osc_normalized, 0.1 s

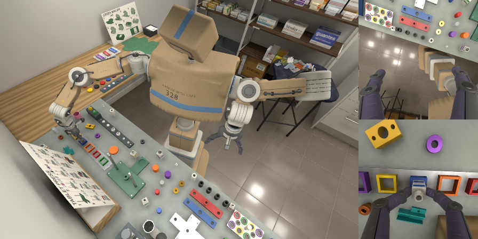R 341 -603 50, -1 2 -100, 33 94 1, 21, tips 0 -18 146, 0 19 146. L 288 243 395, 0 0 -100, 0 -100 0, 126, tips 0 75 146, 0 -74 147. Base. Camera 714 159 1081, -58 -17 -80, -33 94 4

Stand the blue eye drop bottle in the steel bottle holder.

[0.000, -0.001, -0.005, 0.000, 0.000, 0.000, 0.90, 0.000, 0.000, 0.000, 0.000, 0.000, 0.000, -0.004, -0.001, 0.001, 0.000, 0.000, 0.000, -1.00, 0.000, 0.000, 0.000, 0.000, 0.000, 0.000, 0.000, 0.000, 0.000]
